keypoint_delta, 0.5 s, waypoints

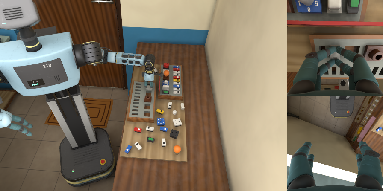R -507 705 411, 0 100 0, 95 0 30, 112, tips 19 -66 131, 19 66 131, -19 66 131, -19 -66 131. L 37 1057 998, 0 100 0, -8 0 -100, 0, tips 18 7 129, 19 -6 128, -19 -7 129, -19 6 129. Base. Camera 1132, 0 76 65, 100 0 0

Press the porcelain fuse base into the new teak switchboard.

R500500500500500500500501500i500500500m500500500 L500510501498500482501500518t500512505i500487504m500487505r500514505
